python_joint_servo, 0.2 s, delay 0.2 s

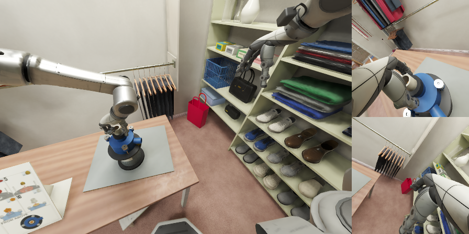R joints 64 84 -17 113 -94 100 -138, 499 -324 527, 0 0 -100, 100 0 0, 104, tips 9 -10 133, 25 112 135, 7 113 135, -11 113 131. L joints 103 52 -105 109 -97 94 -32, 539 213 260, 0 0 -100, -28 -96 0, 66, tips 12 -10 134, 25 -92 135, 7 -92 135, -11 -44 70. Torso joints 765. Base. Camera 138 -13 700, 73 -10 -68, -13 -99 0
right.servo_j([1.111, 1.473, -0.297, 1.966, -1.634, 1.743, -2.408])
right.gripper.move(0.104)
right.move_thumb(0.009, -0.010, 0.133)
right.move_index(0.025, 0.112, 0.135)
right.move_middle(0.007, 0.113, 0.135)
right.move_ring(-0.011, 0.113, 0.131)
left.servo_j([1.800, 0.904, -1.841, 1.894, -1.700, 1.632, -0.556])
left.gripper.move(0.066)
left.move_thumb(0.012, -0.010, 0.134)
left.move_index(0.025, -0.092, 0.135)
left.move_middle(0.007, -0.092, 0.135)
left.move_ring(-0.011, -0.044, 0.070)
torso.move(0.765)
base.move(0.000, 0.000, 0.000)

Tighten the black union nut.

right.servo_j([1.110, 1.474, -0.296, 1.967, -1.633, 1.742, -2.407])
left.servo_j([1.716, 0.843, -1.811, 1.619, -1.372, 1.780, -0.121])
left.move_middle(0.007, -0.092, 0.136)
left.move_ring(-0.011, -0.044, 0.071)
